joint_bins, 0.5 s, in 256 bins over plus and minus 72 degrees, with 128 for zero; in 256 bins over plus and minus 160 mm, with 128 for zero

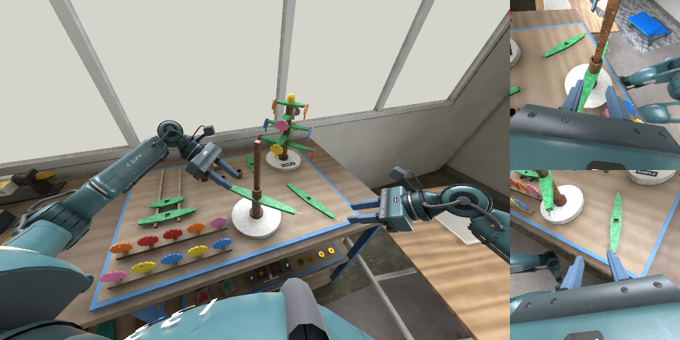R joints 31 58 -33 109 -88 64 -39, 461 -199 122, 25 66 -71, 94 -35 0, 42. L joints 44 47 -35 94 -72 84 -61, 465 167 175, -6 -79 -61, -100 7 0, 42. Torso joints 388. Base. Camera 113 19 526, 75 16 -64, 21 -98 0

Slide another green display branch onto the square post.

128 128 128 128 128 128 128 98 128 128 128 128 128 128 128 96 128 157 70 156
